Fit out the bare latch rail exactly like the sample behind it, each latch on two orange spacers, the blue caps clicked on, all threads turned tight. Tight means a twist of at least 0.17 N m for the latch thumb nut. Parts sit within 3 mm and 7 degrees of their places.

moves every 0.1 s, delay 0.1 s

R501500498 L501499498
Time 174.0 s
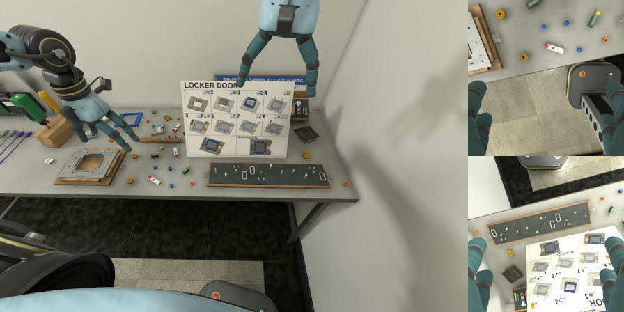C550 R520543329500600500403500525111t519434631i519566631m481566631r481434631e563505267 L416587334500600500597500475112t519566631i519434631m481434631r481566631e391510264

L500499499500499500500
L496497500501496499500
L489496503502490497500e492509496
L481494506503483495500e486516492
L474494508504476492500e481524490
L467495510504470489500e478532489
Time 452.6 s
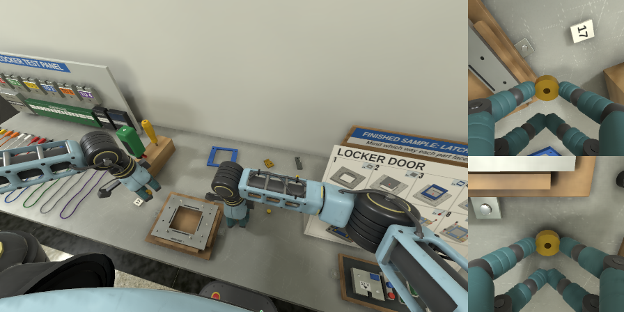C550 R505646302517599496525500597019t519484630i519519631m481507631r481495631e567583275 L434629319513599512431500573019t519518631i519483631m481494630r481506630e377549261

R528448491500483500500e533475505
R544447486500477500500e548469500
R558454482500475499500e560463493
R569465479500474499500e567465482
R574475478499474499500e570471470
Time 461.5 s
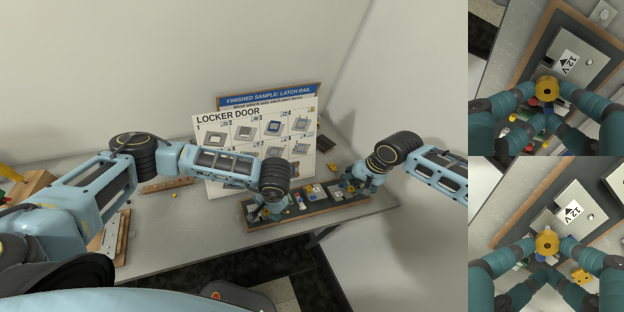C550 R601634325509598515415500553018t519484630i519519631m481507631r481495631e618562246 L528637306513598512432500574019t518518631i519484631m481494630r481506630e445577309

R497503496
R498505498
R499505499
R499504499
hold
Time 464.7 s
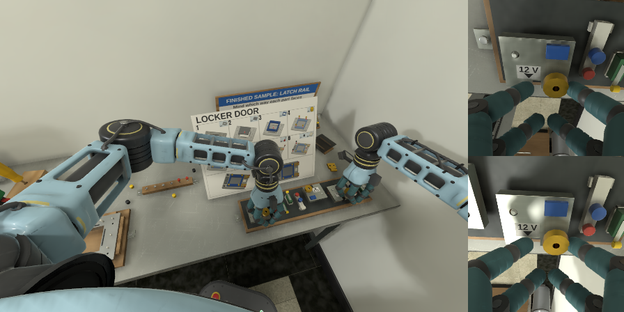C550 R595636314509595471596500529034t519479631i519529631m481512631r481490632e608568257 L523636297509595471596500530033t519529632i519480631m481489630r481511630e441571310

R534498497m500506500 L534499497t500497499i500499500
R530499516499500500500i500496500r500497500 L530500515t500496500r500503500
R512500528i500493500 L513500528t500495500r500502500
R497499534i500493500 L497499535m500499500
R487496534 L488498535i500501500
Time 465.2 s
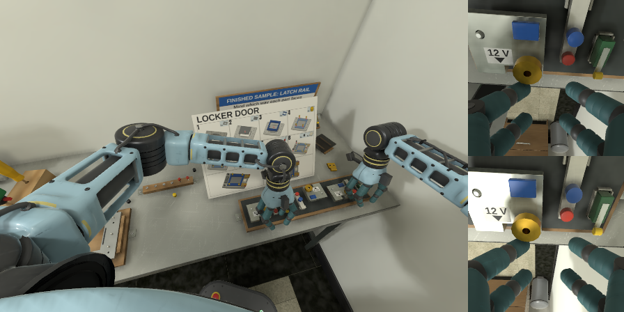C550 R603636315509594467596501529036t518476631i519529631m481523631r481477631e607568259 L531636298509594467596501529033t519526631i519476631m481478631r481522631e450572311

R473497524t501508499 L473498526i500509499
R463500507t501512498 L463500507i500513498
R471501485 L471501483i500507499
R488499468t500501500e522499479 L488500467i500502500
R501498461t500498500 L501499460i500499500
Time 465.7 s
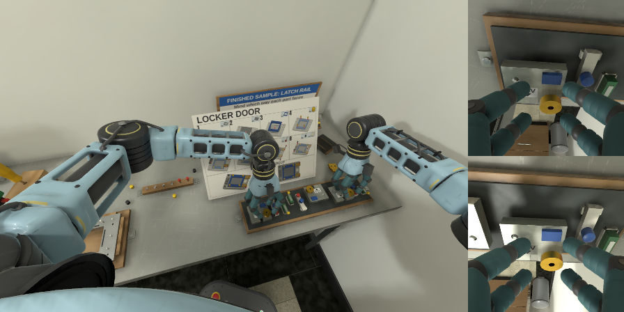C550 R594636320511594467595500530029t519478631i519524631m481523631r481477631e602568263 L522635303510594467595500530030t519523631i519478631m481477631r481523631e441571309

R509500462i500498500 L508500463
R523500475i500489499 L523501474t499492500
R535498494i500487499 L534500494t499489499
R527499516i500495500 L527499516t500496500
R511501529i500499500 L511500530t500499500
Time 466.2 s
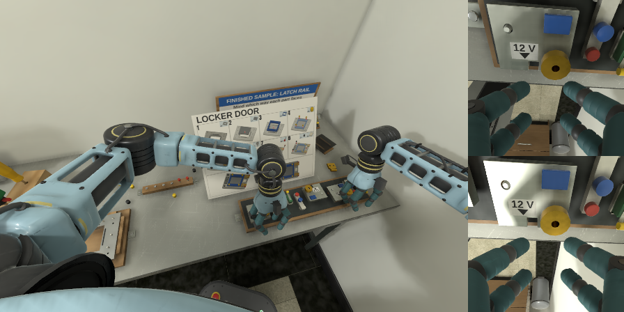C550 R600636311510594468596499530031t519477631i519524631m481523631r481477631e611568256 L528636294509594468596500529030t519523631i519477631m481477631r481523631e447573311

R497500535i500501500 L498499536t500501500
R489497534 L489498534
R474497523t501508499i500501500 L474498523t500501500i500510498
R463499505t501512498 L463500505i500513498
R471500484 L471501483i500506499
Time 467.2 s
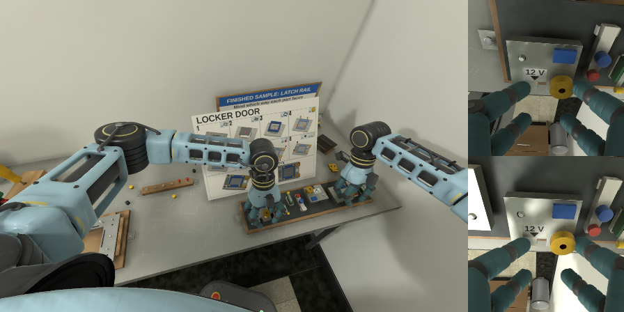C550 R595636312511594468595499530039t519477631i519533632m481523631r481477631e608568255 L522635295510594468595500530038t520532632i519477631m481477631r481523631e440572309

R527499515i500495499 L527499515t499496499
R511501530i500499500 L511500530t499500500
R497500536i500501500 L498500536
R489497534 L489499534
R474497523t501508499i500501500 L474498524i500509499
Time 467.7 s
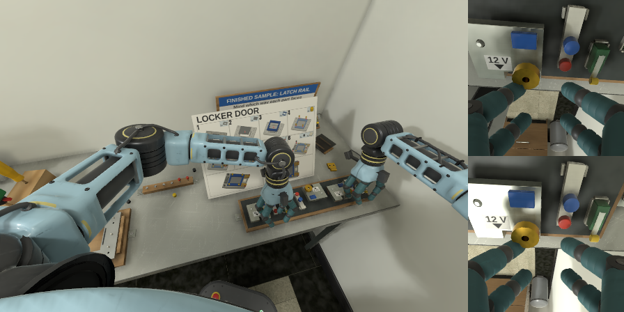C550 R603636317510594467595501530036t517469632i519522631m481523631r481477631e605568262 L530636300509594466595501530038t518523631i519469632m481477631r481523631e450573311

R463499505t501512498 L463500505t501501500i500513498
R471500484 L471500483i500506499
R488499468t500501500e522500479 L488500468i500501500
R501499461t500499500 L501499462
R509500462 L508500463t499499500
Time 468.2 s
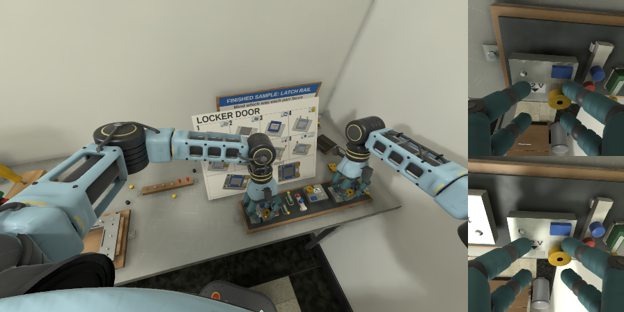C550 R594636318511594468595499530029t519478631i519524631m481523631r481477631e604569261 L521635301511594468595500530031t519524631i519478631m481477631r481523631e440572310

R523500474t500499500i500489499 L523501473t499492499
R535498494i500488498 L534500493t499489499
R527499516i500495499 L527499516t499496500
R510501530i500499500 L511500530
R497500535 L497500536t500501500
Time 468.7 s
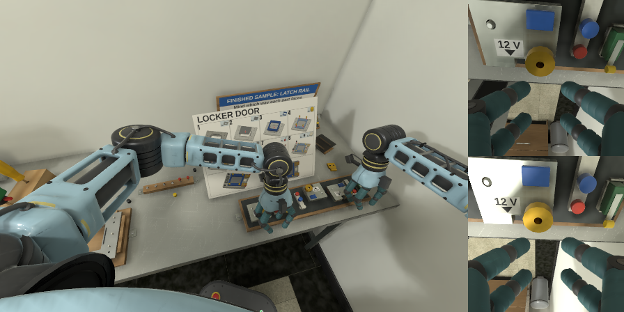C550 R603636313510594468596500529029t519477631i519522631m481523631r481477631e610568257 L530636296510594468596501530029t519522631i519477631m481477631r481523631e449573311

R489497534i500501500 L489499534
R474497523t501508499i500501500 L474499523i500509498
R463499506t501512498 L464500505i500513497
R471500484e512501488 L471500483i500506499
R488499468t500501500e522499479 L488499469i500501500e486499500
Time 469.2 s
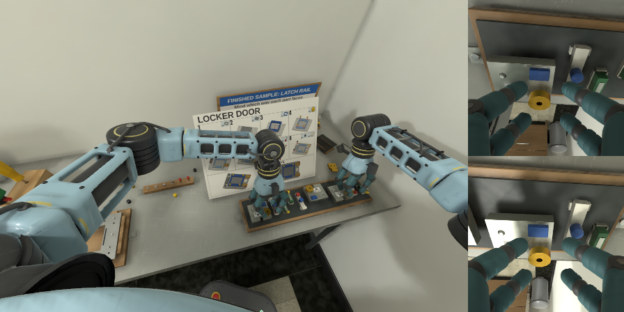C550 R597636322510594467596500530030t518477631i519523631m481523631r481477631e600569265 L525636305510594467595500530031t519523631i519476631m481477631r481523631e444572310

R501498461t500499500 L501499462
R509500462 L509500463
R523500474t500499500i500489499 L523501472i500499500
R535498493i500487498 L534500492t499489498
R527498516i500495499 L527500515t499496499
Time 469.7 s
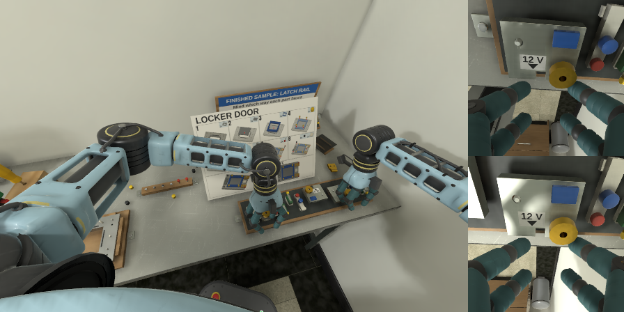C550 R596636310511594468595499530033t518477631i519527631m481523631r481477631e610568254 L524636293510594468595500530032t519526631i519477631m481477631r481523631e442572310

R510500530i500499500 L511500530t500499500
R497500536 L498499536t500501500
R489497534 L489498534
R474497523i500501500 L474498524t500501500i500509498
R463500506t502512498 L463500506i500513498
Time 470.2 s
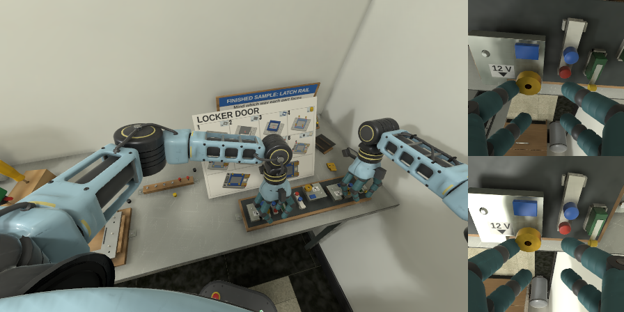C550 R602636321510594467595501530039t517467632i519523631m481523631r481477631e603569265 L530636304510594467595501530040t518523631i519466632m481477631r481523631e450572312

R471501484t501506499e512501489 L471501484i500506499
R488499468t500501500 L488500468i500502500
R501498461 L501499461i500499500
R509500462t500498500i500499500 L508500462
R523500474t500499500i500489499 L523500473t499492499
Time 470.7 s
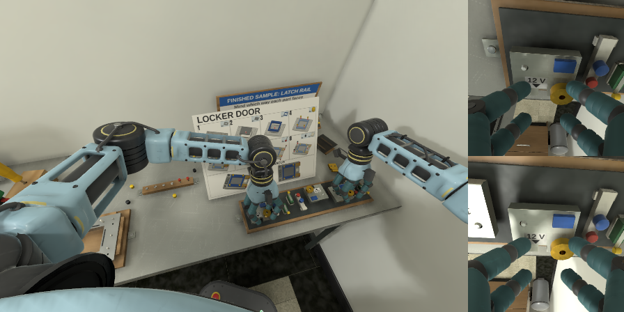C550 R594635315511594468595499530038t519478631i519533632m481523631r481477631e607568258 L522635298511594468595499531037t520530632i519477631m481477631r481523631e440571309

R535498494i500487499 L534499493t499489499
R527498516i500495499 L527499516t500496500
R510500530i500499500 L511501530t500500501
R497500535i500501500 L498500536t500501500
R489497534 L489499534t500501500i500501500
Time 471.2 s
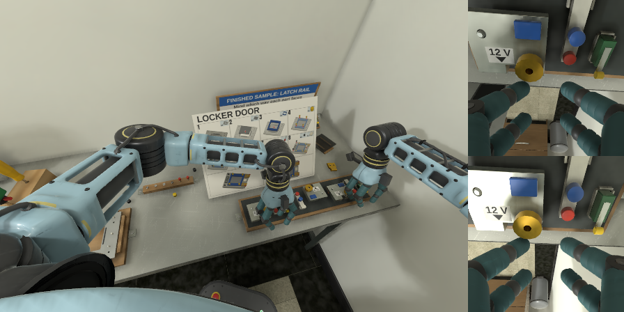C550 R604636315510594467596500529029t518476631i519522631m481523631r481477631e607568259 L531636298509594467596501530030t519522631i519476631m481477631r481523631e450573311

R474497523t501508499i500501500 L474498523i500509499
R463499506t501512498 L463500505i500513498
R471501483e512501488 L471500483i500506499
R488499470t500501500 L487500471i500502500
R500499473t500499500 L500499474i500499500
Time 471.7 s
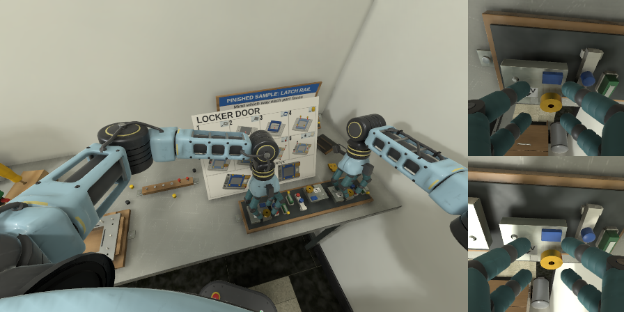C550 R594636320510594467595500530028t519478631i519523631m481523631r481477631e602569263 L522636303510594467595500530029t519523631i519477631m481477631r481523631e441572309

hold
Rt500499500i500491499
Ri500489499 Lt499492499
Ri500488498 Lt499491498
Ri500486498 Lt499489498
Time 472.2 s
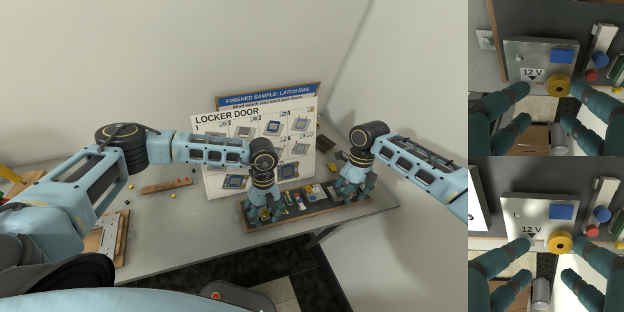C550 R594636315510594468596499530038t519477631i519531632m481523631r481477631e606568259 L522635298510594468595500530037t519530632i519477631m481477631r481523631e440572310

R496499497i500485497 L496501496t499487497
R497498487i500483497 L497501486t499486497
R500498476i500482496 L500500475t499485497
R516498481i500481496 L515500480t500484497
R533498496i500483496 L532499497t500486497
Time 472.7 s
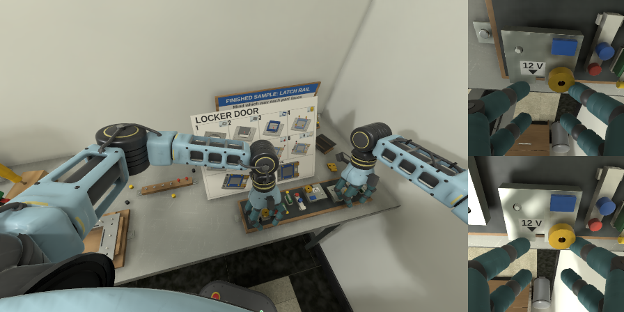C550 R594636312510594468596499529034t519477631i519528632m481523631r481477631e608568256 L522636294510594467596500529033t518526631i519477631m481477631r481523631e440573309

R530500516i500497499 L530500516t501499500
R514501528i500507502 L515501528t501507502
R499500533i500509502 L499500534t501508502
R490497534i500507502 L490498534t500506501
R474497525t501507499i500504501 L475498525i500509499
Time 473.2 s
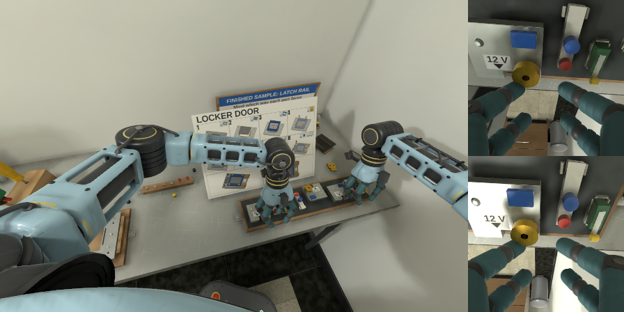C550 R603636317510594467595501530032t517470632i519519630m481523631r481477631e605569261 L530636300509594467595501530036t519520631i519469632m481477631r481523631e449573311

R463499509t502512498e492498508 L463500508i500514498
R470501486t501507499e510500492 L470501486i500508499
R487499469t500501500 L486500469i500502500
R500498461 L500499461i500499500
R507500462 L507500462
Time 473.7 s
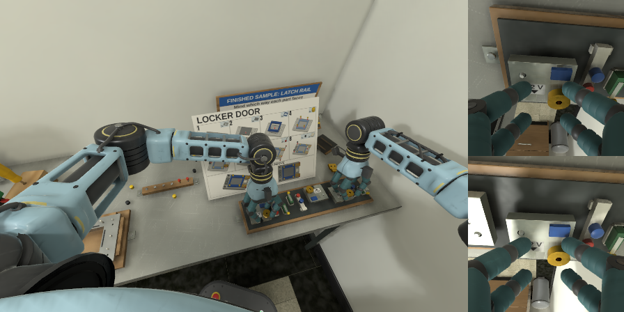C550 R594636318511594468595499530029t519478631i519524631m481523631r481477631e604568261 L521636301510594468595500530029t519524631i519478631m481477631r481523631e440572309

R521500473t500499500i500490499 L521501472t499493499
R534498492i500488498 L534500491t499489499
R529498514i500495499 L529499514t500496499
R512501529i500499500 L513500529t500499500
R498500535 L498500536t500501500
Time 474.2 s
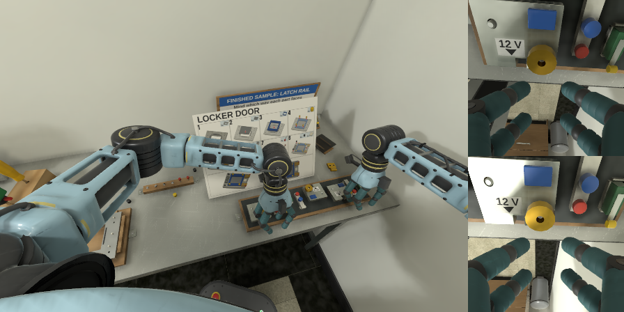C550 R603636313510594468596500529029t519477631i519522631m481523631r481477631e610568257 L530636295510594467596500530029t518522631i519477631m481477631r481523631e449574311

R490497534 L490498535
R475497524t501507499 L474499527
R463499510t502512498 L462501511i500513498
R469502488 L469502487
R486500470t500501500e521500480 L486500470i500502500
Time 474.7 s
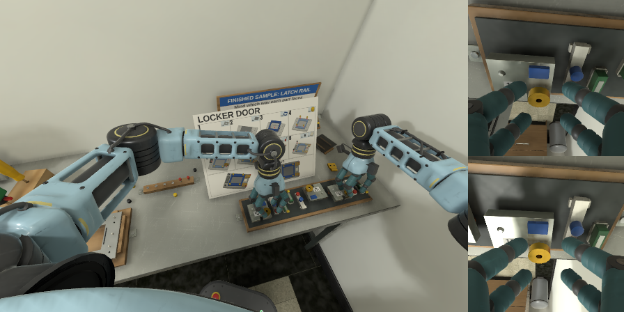C550 R597636322510594467595500530030t518476631i519523631m481523631r481477631e601569265 L525636305510594467595500530032t519523631i519475631m481477631r481523631e445572310

R501498461 L500499460
R508499461t500498500 L508499461
R522500471t500499500i500490498 L524500468t498498500
R536499487i500485498 L539500479t497494500
R531498508 L531499504t498490499
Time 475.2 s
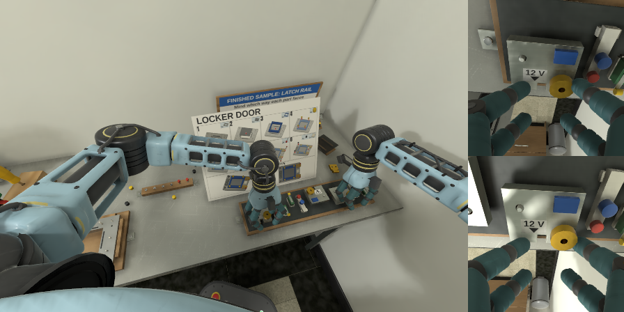C550 R596636309511594468595499530036t519477631i519530632m481523631r481477631e610568252 L524636293511594468595500531037t521531632i519477631m481477631r481523631e442573307

R513500525500498501500i500498500 L513500525500499500500t499498500
R494503525507480504500i500501500 L494504526507481504500
R484504512515462507500 L485504513515463508500
R485502502516463508500 L486503504516463507500
R490500500510477505500 L492501499510477504500i500504499
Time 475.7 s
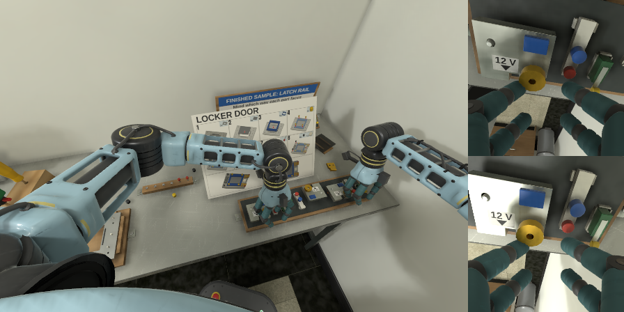C550 R602637317512596476589501546030t517476631i519522631m481523631r481477631e609568256 L529637300510596476589502546033t518523631i519473632m481477631r481523631e447572311

L497500498
hold
hold
hold
hold
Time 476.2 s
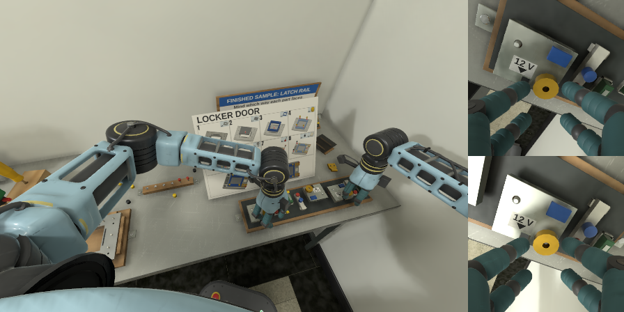C550 R600637317511598487577500563030t519477631i519523631m481523631r481477631e613568251 L528637300511598486577500563030t518523631i519477631m481477631r481523631e446571311

hold
hold
L499499498
hold
hold
hold
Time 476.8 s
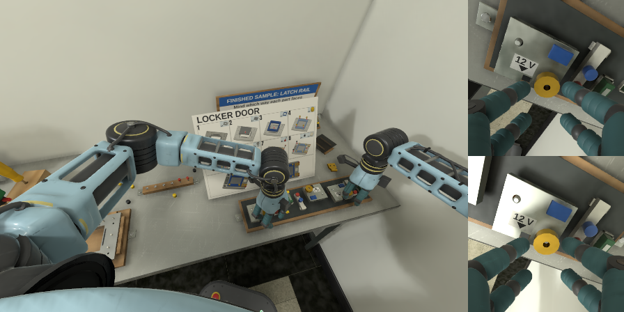C550 R600637317511598487578500563030t519477631i519523631m481523631r481477631e613568251 L528637299511598486577500563030t518523631i519477631m481477631r481523631e446571311

hold
Rt500505500i500496500m500495500r500505500 Lt500495500i500505500m500505500r500495500
R499499499500501500500 L499500500500501500500
R498499499500502500500t500505500i500496500m500495500 L498500499500502500500t500495500i500505500m500505500
R498499499500505500500t500505500i500496500m500495500r500505500e499497503 L498500499500505500500t500499500i500505500m500505500r500495500
R497499498500513500500t500505500i500498500m500495500 L497500498500513500500i500501500m500505500
R496499498500521500500t500507497i500488496m500489496r500511496 L496500498500521500500t500494498i500507498m500506498r500495498
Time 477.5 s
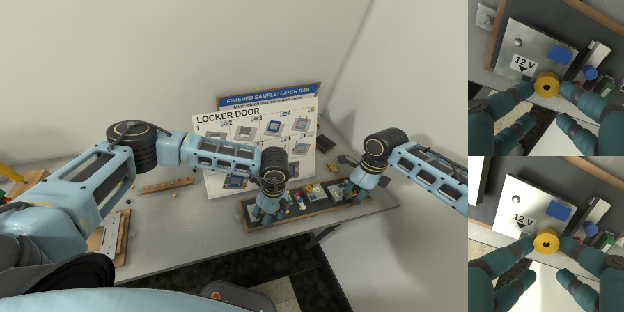C550 R600637317511598486579500561021t519482631i519519631m481518631r481482631e613568251 L528637299510598486579500561021t518519632i519481631m481483631r481518631e446571311

R496499497500528500500t500515493i500475489m500478489r500522489 L495499498500528500500t500485494i500520491m500517492r500483492
R495499498500530500500t500520489i500467482m500472483r500528483 L495499498500530499500t500477490i500531484m500527485r500473485
R495499498500531500500t500520490m500479487r500521487 L495499498500531499500i500530484m500522487
R494498499501531500500t501522490i500467482m500479488r500520488 L494499498500531500500t500486495i500521490m500508496r500492496
R494498501501532500500t501522490 L494499499500532500500i500522490m500509496r500491496
